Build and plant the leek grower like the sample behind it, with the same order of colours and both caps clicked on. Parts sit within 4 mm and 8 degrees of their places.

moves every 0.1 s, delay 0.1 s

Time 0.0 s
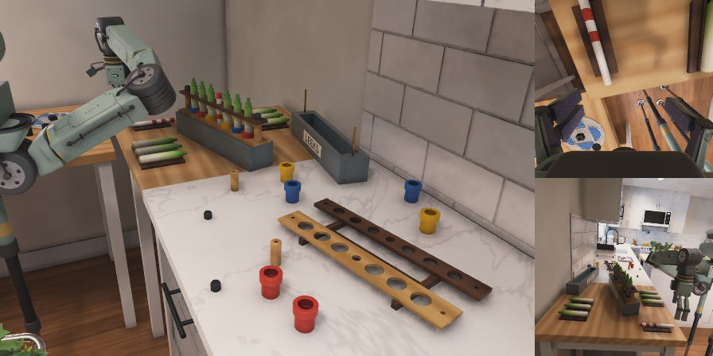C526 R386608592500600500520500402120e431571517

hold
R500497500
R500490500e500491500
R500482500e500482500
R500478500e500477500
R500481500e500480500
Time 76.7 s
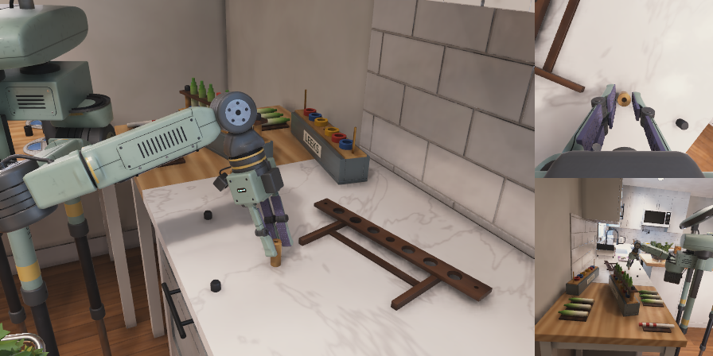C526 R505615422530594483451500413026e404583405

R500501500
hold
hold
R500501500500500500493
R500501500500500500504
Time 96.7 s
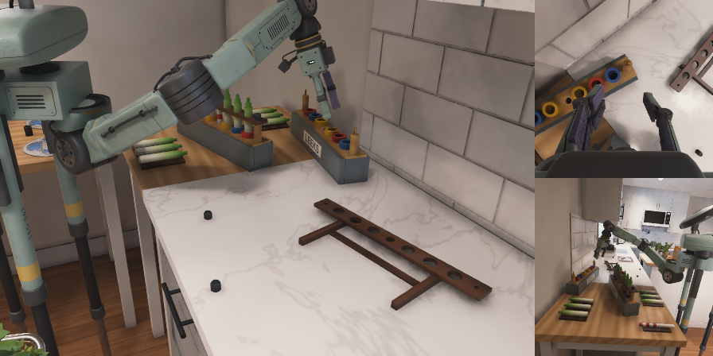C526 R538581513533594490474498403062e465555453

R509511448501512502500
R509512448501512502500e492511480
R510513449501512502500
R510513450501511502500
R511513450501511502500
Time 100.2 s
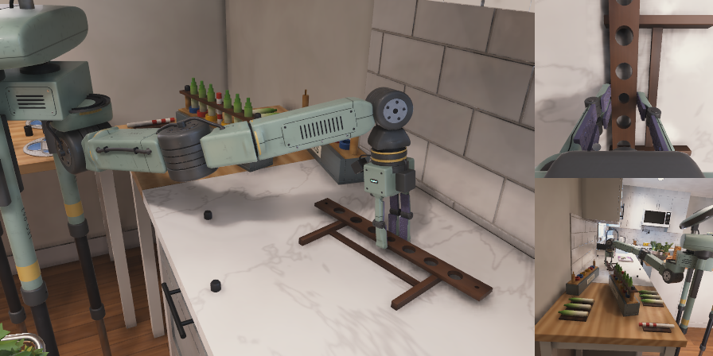C526 R561619435511598486421500439039e466578439

R499483503
R496475513500501500500
R494471525500502500500
R490471537500504500500
R486474544500505501500
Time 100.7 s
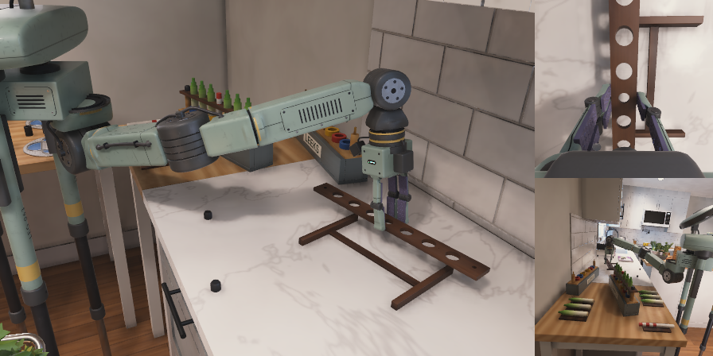C526 R560609440511598486420501440039e466573441

R484478548500506501500
R484481548501506501500
R483482551501506500500e502492508
R482483550501506500500
R483485551501506501500
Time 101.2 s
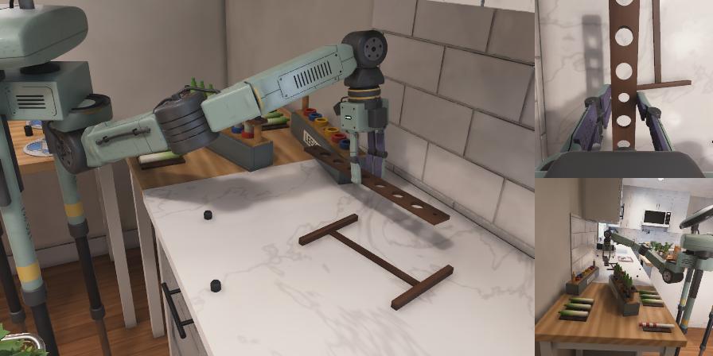C526 R551598465510598485414501449039e465566444

R484485550500506501500
R484485552500505501500
R484487550501505500500
R485487552501505500500
R487488552500505500500
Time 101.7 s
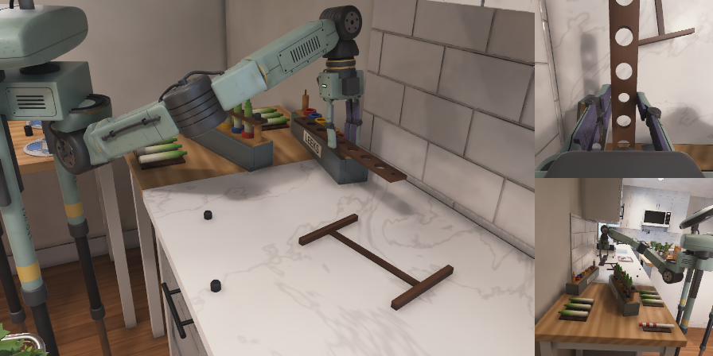C526 R542590493508599485409501458039e468561453

R489488553500504500500
R490490553500504500500
R493491553500504500500
R496492555500504500500
R500495554500504500500
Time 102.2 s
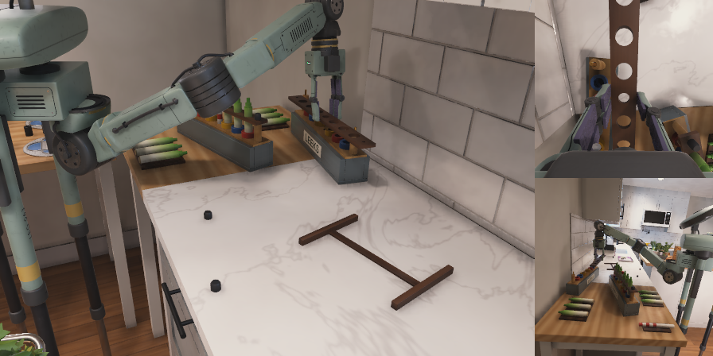C526 R536584521506598484406500466039e474556471

R504498554500504499500
R508501547499503499500
R510503540500502499500
R511505530500501499500
R510506520
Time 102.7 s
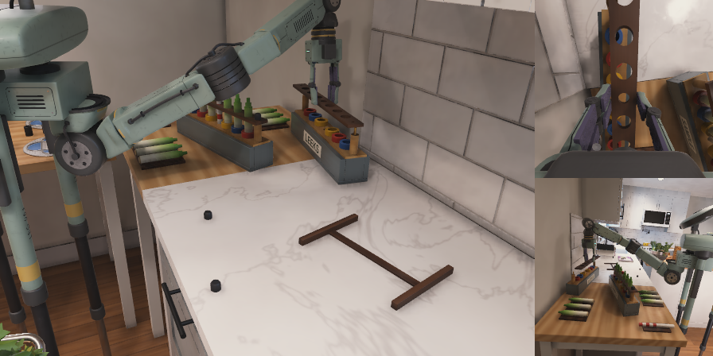C526 R539583548505598483404500472039e477556499

R506505509
hold
hold
R500499500
hold
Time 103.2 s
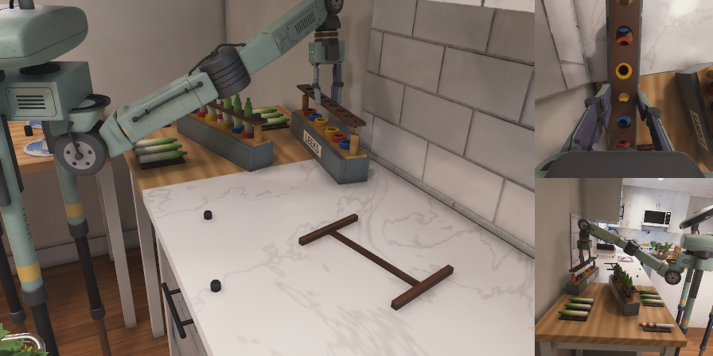C526 R541585553506598482404501472039e477558507

R500500500
R501502499500501500500
R502503499
R502504499
R501504500
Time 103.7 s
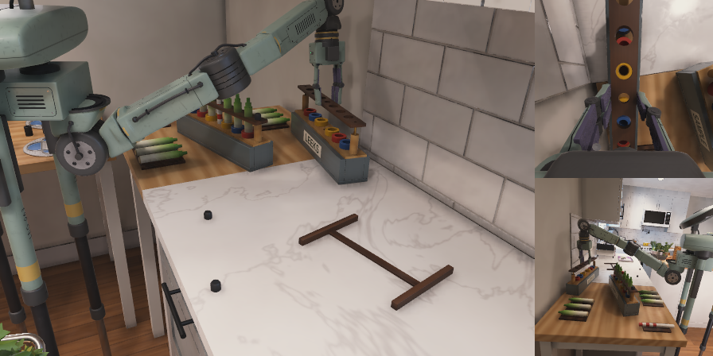C526 R542585553506598482404501473039e477558507

R500504500
R500504500
R500503500
hold
hold
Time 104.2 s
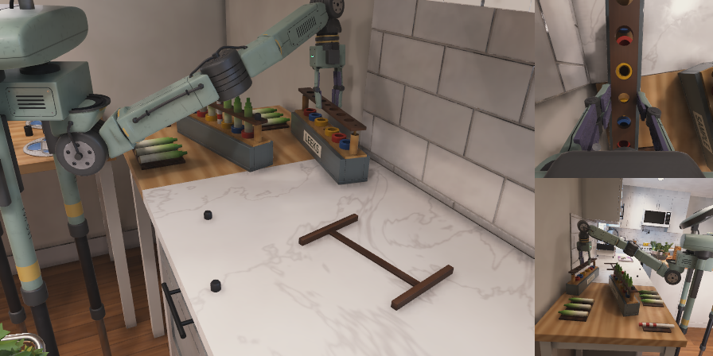C526 R542588553506598482404501473039e477559506

hold
R500502500
R500505500
R500506500
R500505500
R500505500
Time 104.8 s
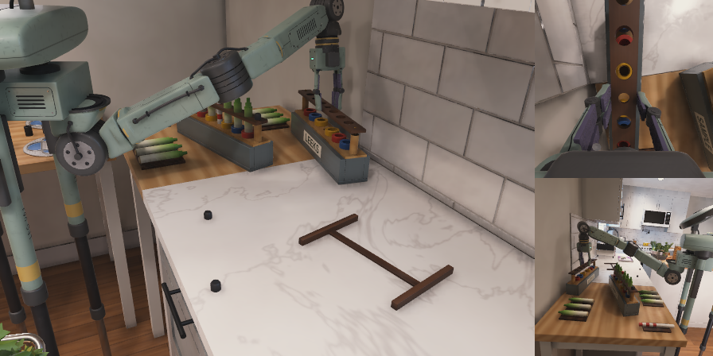C526 R542589553506598482404501473039e478560505

R500504500
hold
hold
R500501500500500500510
R500500500
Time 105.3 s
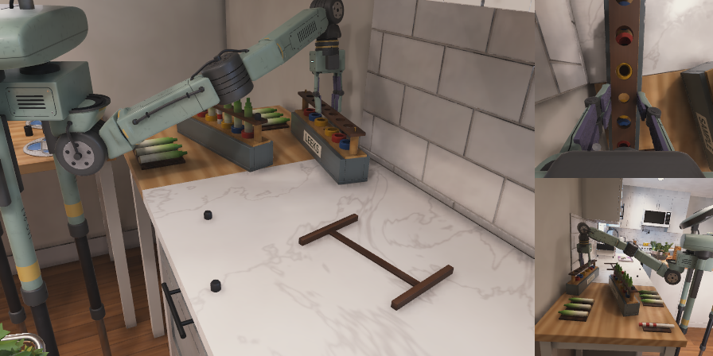C526 R542591553505598483404501473039e478561504

hold
hold
hold
hold
R500489500
R498478497
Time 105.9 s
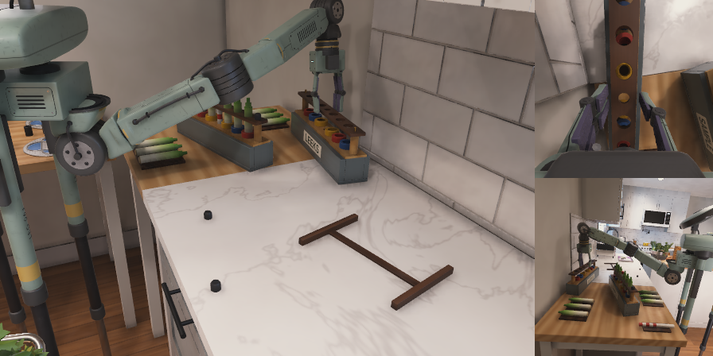C526 R542591553505598483404501473050e478561504

R491475483
R485480466500500500495e495482459
R482489454e493484441
R479498451
R478504450
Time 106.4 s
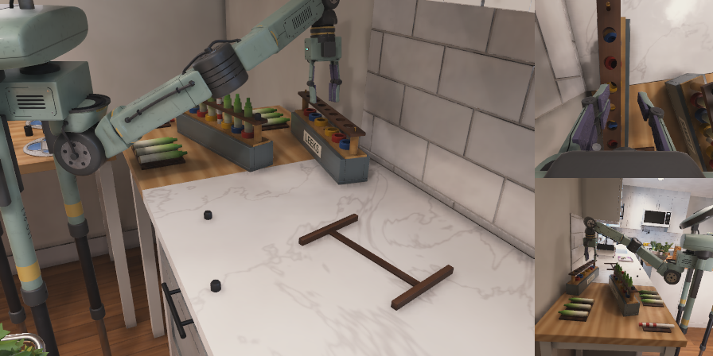C526 R537581541506598483404501473045e475553490

R478506449
R478508449
R479509450501500502500
R479510450
R479510450
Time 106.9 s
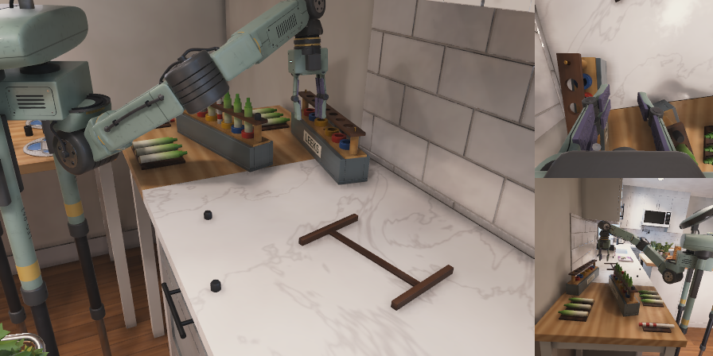C526 R525584514506598484404501473045e467553459

R478510450
R478511450
R479511451
R480511451501500501500
R479511451
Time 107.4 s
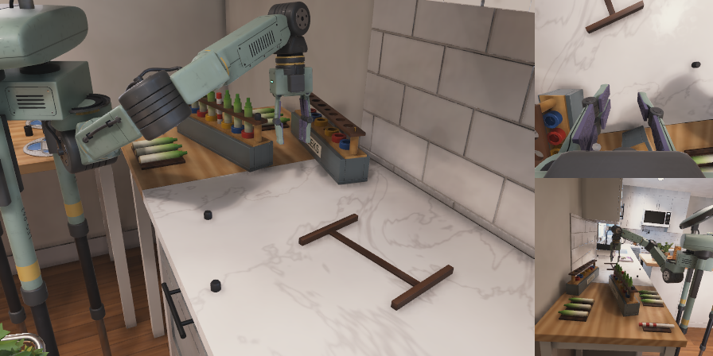C526 R514589488505599484404501473045e452557435

R479512450
R479511451e460505473
R480511452500500501500e456498478
R479511451
R479511452501500501500
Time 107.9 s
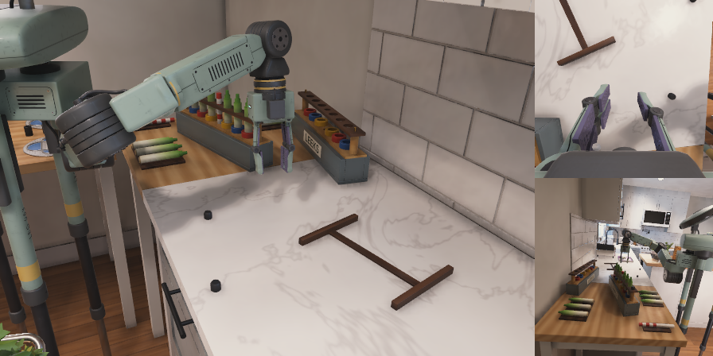C526 R503595461505599485404501473045e431561418

R479511451e459507484
R480511452e457499490
R479511452e460503491
R479511452
R480511452
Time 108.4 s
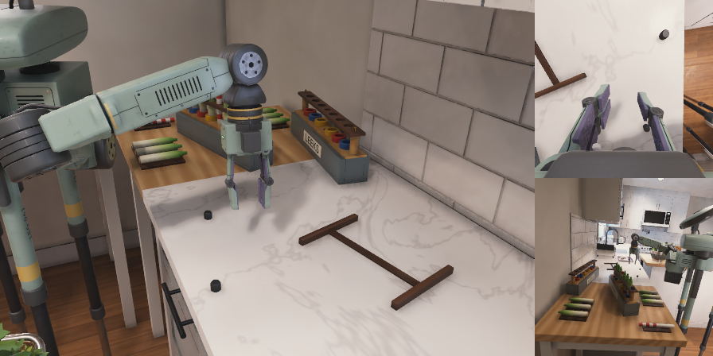C526 R492601435504599486404500473045e409565410

R480512452e465501498
R482510457e469495502
R484508462
R488507471
R491506479
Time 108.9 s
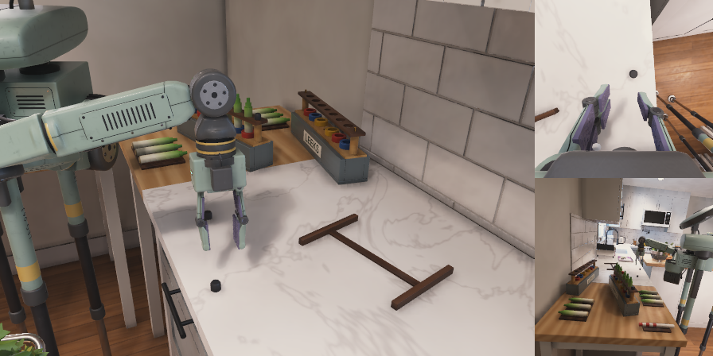C526 R482607411504599486404500473045e392568408

R495503489
R499501497
hold
hold
R500510499
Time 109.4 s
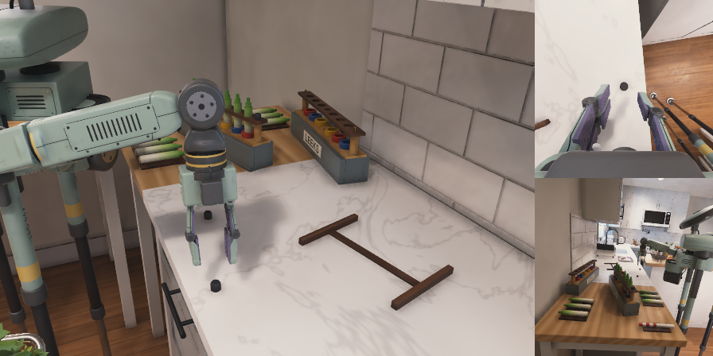C526 R479609405504599486404500473045e389570408

R500520497500500500485
R501523497
R501521497500500500479
R500517498
R500512498
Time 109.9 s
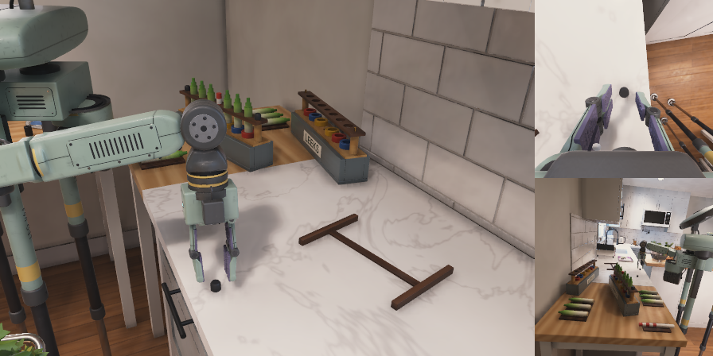C526 R480618404504599486404500473034e389574407

hold
hold
R500500500500500500485
hold
hold
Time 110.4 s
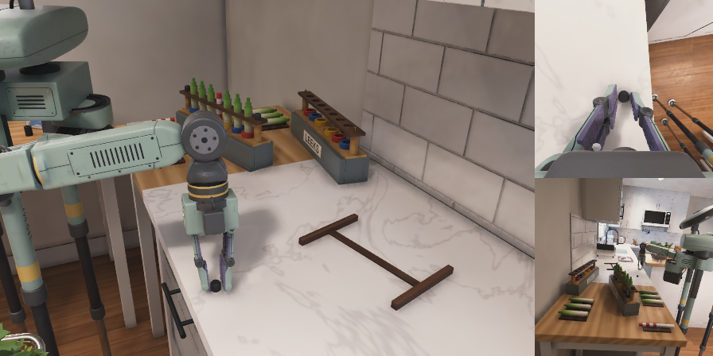C526 R480621404504599486404500473020e388576406

hold
hold
hold
hold
hold
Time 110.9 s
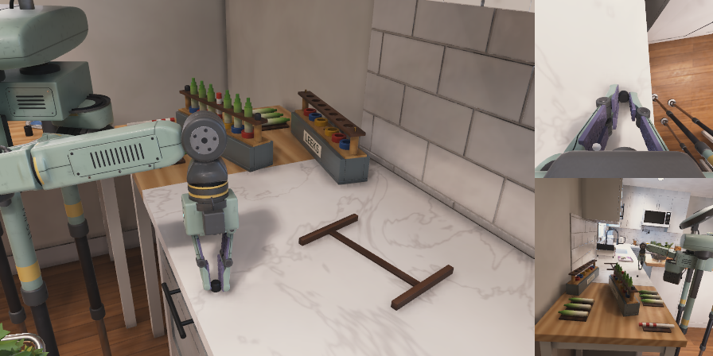C526 R480621404504599486404500473016e388576406

R500493501
R502485503
R507478513500498500500
R512475524499495500500
R518476534498491500500
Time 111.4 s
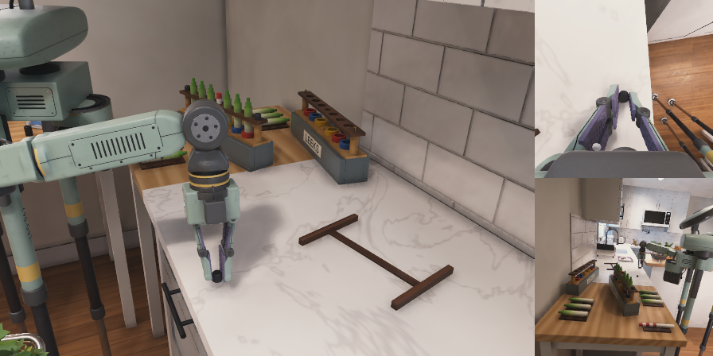C526 R481615406504599486404500472016e390573407

R522479540498488500500
R524482542499487499500
R525483542499487499500
R526485543499487499500
R528486543499486499500
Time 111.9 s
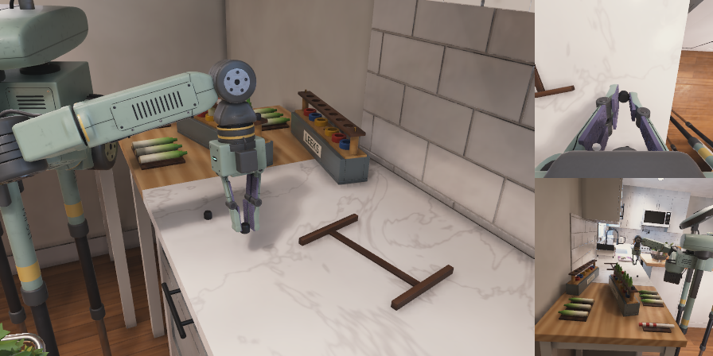C526 R492604427508598484412500453016e404566409

R529487543499486499500
R528487543499486499500
R528488543500486499500
R529488543500486499500
R529489541500485499500
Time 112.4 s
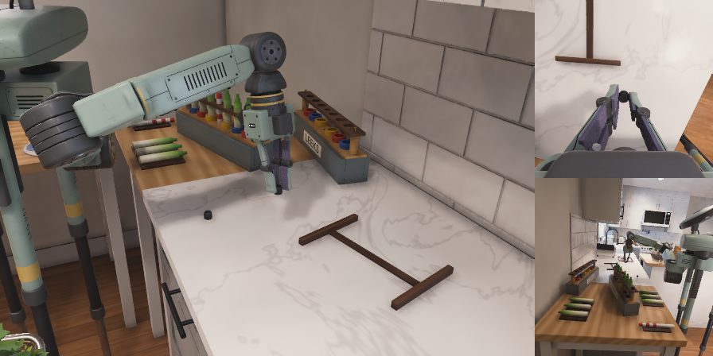C526 R507597450513598485427499432016e424560416

R529489542500485499500
R529489541501485500500
R530489542501484500500
R531489542501484500500
R530489541500484500500
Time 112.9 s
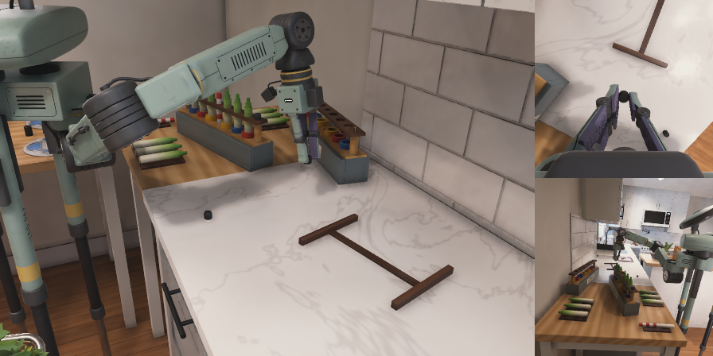C526 R523591473516598490449500414016e444558428

R531488541500483501500
R531488541501483501500
R532489540501484501500
R532489538500484501500
R530489535500485500500
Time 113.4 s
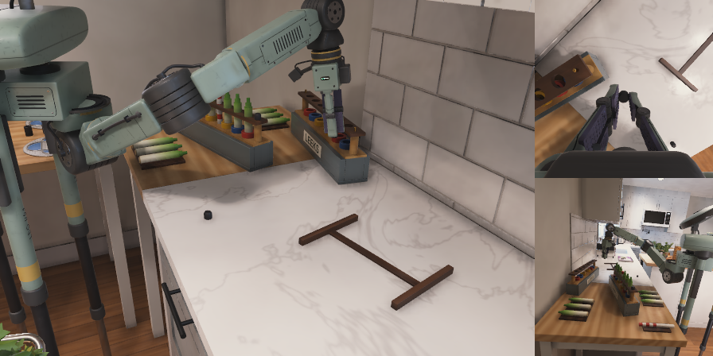C526 R540584495515599496477500403016e463557447

R526491529500487500500
R521493520500490500500
R517495513500493500500
R510498507500496500500
hold
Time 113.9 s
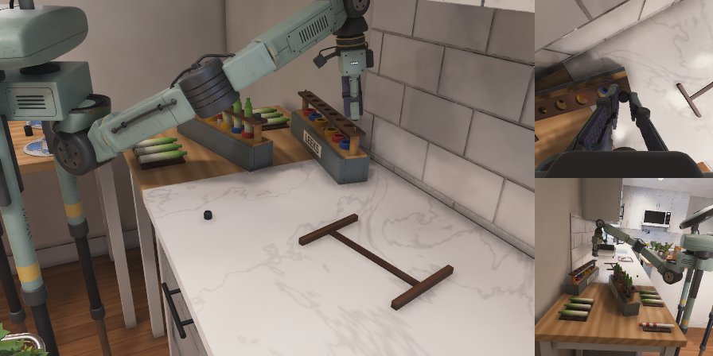C526 R553580509514599500500500400016e473557469

hold
hold
R500505499501500500500
R500509498
R500511498
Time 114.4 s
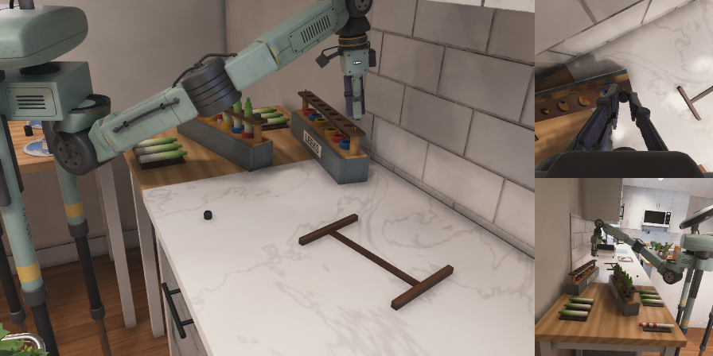C526 R554581510514599500501500400016e473557469

R499509499
R500507500
R500505500
R500505500
R500505500
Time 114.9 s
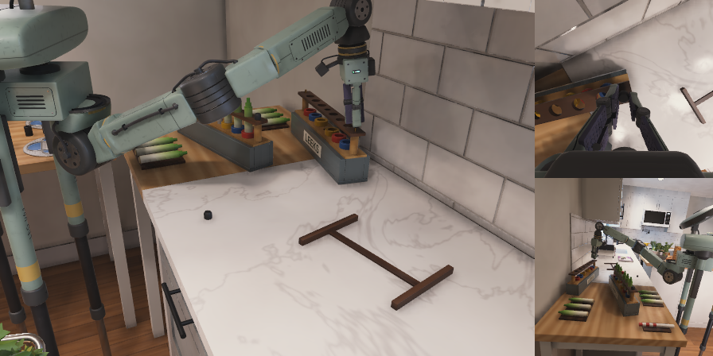C526 R554585509514599500501500400016e473559466

hold
hold
hold
R500505500
R500510500
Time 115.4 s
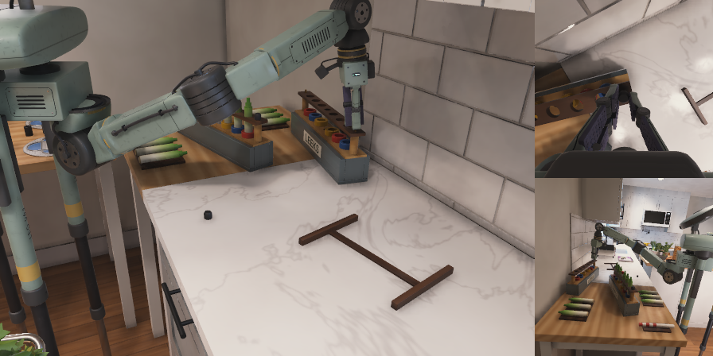C526 R553586509514599500501500400016e474560466

R500513500
R501516500
R501517500
hold
hold
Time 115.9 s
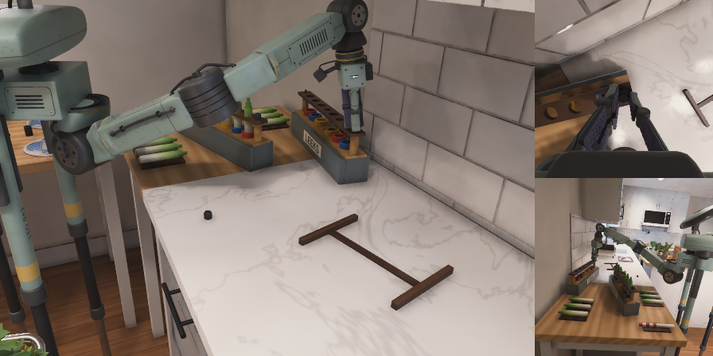C526 R553588510516599500501500400016e473560464

hold
R501510500
R501505500
R501503500
R500501500
R500499500
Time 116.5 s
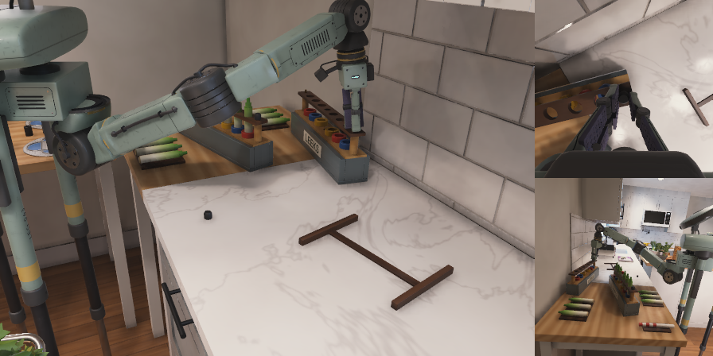C526 R553588510514599500501500400016e474560465

R500498500
hold
hold
R500498500500500500511
hold
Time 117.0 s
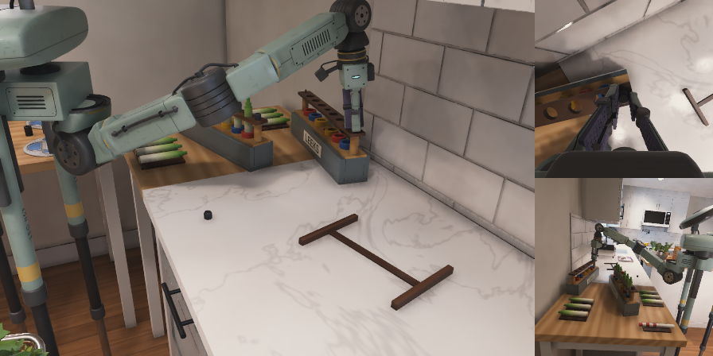C526 R553588510514599500501500400016e474560465

R500498500
hold
hold
hold
R499489500
R497478498
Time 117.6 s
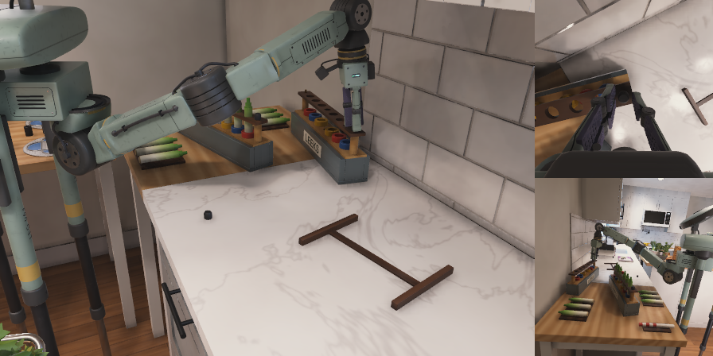C526 R554587510514599500501500400027e474560465

R483474492
R469479484500500499517
R459490477
R455503475
R453512474
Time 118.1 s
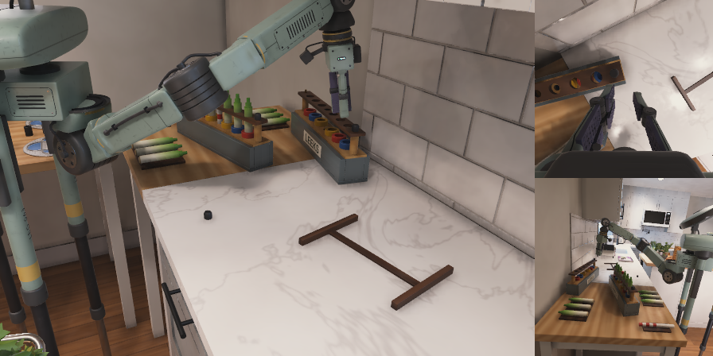C526 R542577503515599500501500400033e466555456

R453515474
R453516474
R455517475
R455519476e464510464
R455520476
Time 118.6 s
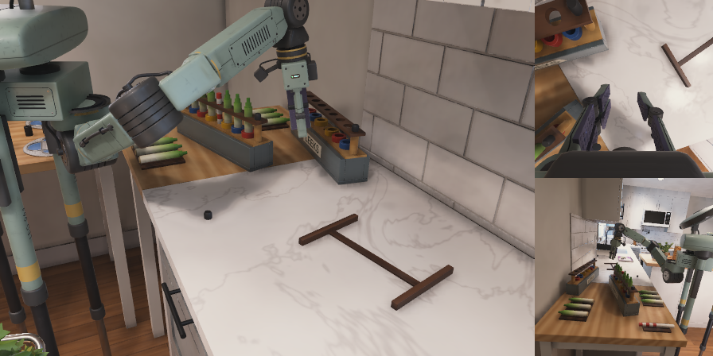C526 R517584490516599500501500400044e449559431

R455520476
R456521475
R456521475e458517474
R455522475e448507479
R455522476e445508482
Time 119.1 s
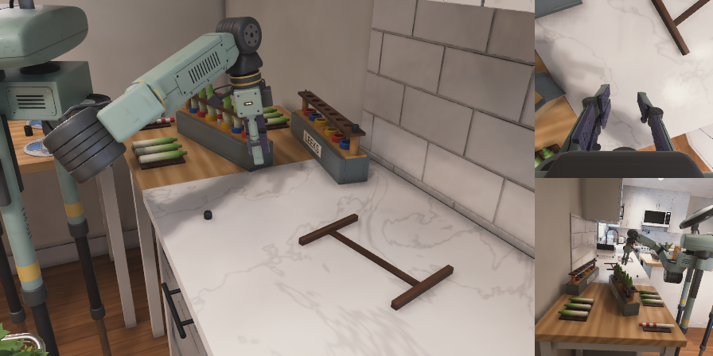C526 R494595477516599500501500400044e427567414

R457523477e449514485
R461522479e447510489
R466520482e452506495
R474516486e465509497
R483513490
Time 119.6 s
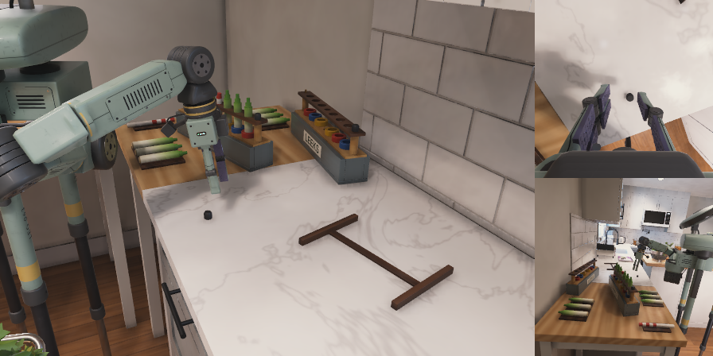C526 R472606465515599500501500400044e398572407

R491507495
hold
R500500500
hold
hold
